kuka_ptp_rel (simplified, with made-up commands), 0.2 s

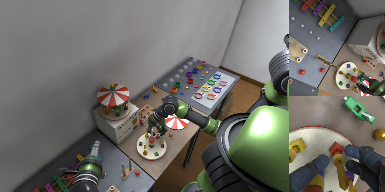R joints -23 1 111 15 -80 155, 462 -33 65, -5 -7 -100, -65 -76 9, 21, tips 0 -19 145, 12 18 147, -12 19 147. L joints 51 12 135 86 -107 130, 437 368 337, 52 -27 -81, 44 -73 52, 126, tips 0 75 145, 12 -74 147, -12 -74 147. Torso joints 584. Base. Camera 123 457 934, 48 -53 -70, -75 -67 0

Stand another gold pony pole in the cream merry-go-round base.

R: PTP_REL {A1 -0.12, A2 1.08, A3 2.83, A4 -0.21, A5 -3.75, A6 1.11}
R: GRIP(20.8)
